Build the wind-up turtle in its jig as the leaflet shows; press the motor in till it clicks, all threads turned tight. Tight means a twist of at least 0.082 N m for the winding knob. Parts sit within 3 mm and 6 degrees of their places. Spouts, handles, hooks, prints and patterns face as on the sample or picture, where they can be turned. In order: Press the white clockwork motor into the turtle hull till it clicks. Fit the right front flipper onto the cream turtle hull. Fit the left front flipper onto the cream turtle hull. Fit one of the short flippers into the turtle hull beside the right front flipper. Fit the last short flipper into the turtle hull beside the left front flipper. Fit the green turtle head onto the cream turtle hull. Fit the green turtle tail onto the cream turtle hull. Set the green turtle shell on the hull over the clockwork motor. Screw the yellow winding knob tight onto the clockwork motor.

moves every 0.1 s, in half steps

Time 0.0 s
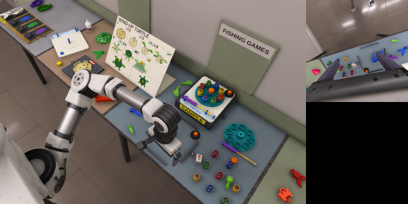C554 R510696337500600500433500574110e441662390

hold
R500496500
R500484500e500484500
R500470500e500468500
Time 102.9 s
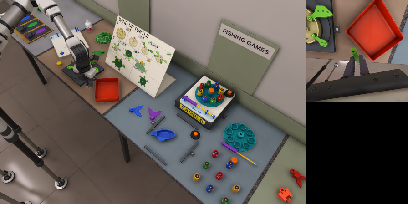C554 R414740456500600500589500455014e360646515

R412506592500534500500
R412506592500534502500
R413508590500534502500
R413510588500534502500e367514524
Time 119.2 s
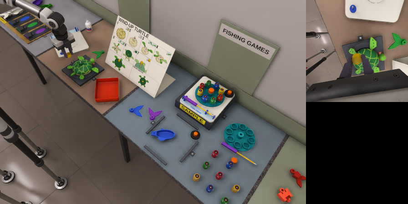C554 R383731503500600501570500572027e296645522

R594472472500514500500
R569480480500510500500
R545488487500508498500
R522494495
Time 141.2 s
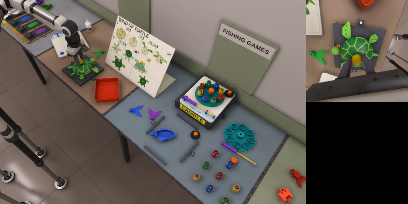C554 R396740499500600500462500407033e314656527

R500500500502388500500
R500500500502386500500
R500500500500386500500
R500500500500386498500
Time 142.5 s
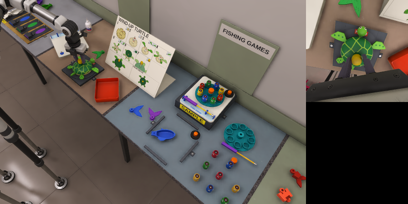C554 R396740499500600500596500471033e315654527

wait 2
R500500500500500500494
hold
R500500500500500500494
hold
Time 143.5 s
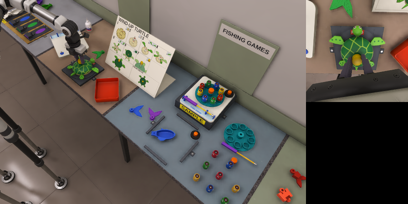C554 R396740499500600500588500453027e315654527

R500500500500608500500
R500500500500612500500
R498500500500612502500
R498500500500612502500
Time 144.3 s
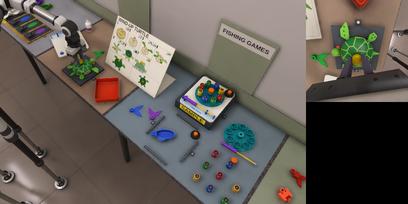C554 R396740499500600500445500416027e314656527

R500500502500612500500
R500500502500614500500e500506500
R500502502500614500500
R502502502502612500500
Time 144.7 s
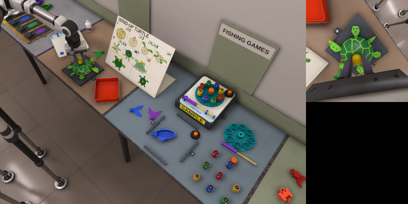C554 R396740499500600499402500481027e314657527

R502502502502612500500
R502502502502614500500
R502502502500614500500
R502502502500612500500e498510502
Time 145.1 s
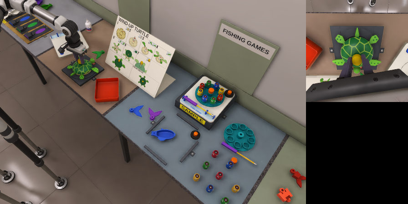C554 R396740499500600500418500557027e314657527

R502502502500612500500
R502502500502614500500
R504502500502606500500
R504502500500590500500
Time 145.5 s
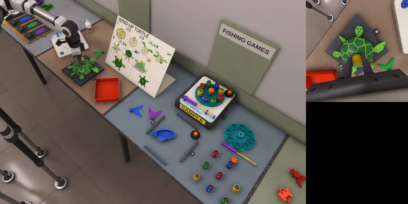C554 R396740499499600500482500598027e314658528

R504502500500562500500
R500502500500532500500
hold
hold
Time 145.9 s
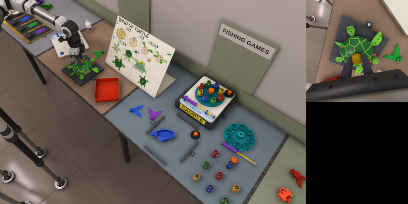C554 R397740499500600500509500600027e314658528

R498502500502502500510
R498502500502502500509
hold
hold
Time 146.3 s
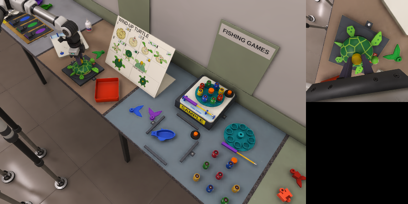C554 R397741499500600500509500600035e314658528

hold
R502500500500502500500
hold
hold
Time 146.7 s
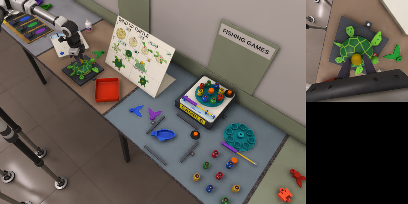C554 R397741499500600500510500599036e314658528

hold
R500482500500500500503
R498464500500500500509
R494440496
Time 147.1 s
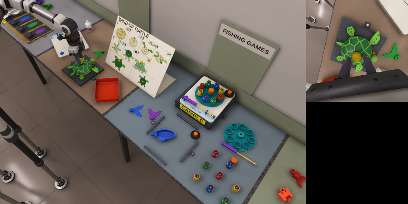C554 R396736499500600500510500599036e313656527

R487426491500500500510
R473420478
R458426467
R451438461
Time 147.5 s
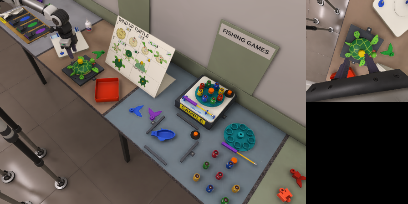C554 R390720494501600501510499599046e307647525

R451448461
R462464470
R475476480
hold
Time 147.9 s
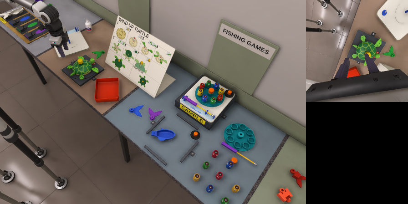C554 R383713488501600501510499599046e300643522

R496496496
R500500500
hold
hold
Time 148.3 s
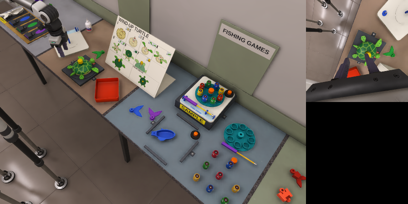C554 R383713488500600500510499599046e300642522

hold
hold
hold
hold
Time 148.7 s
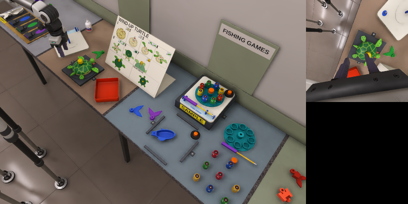C554 R383713488500600500510500599046e300642522

done
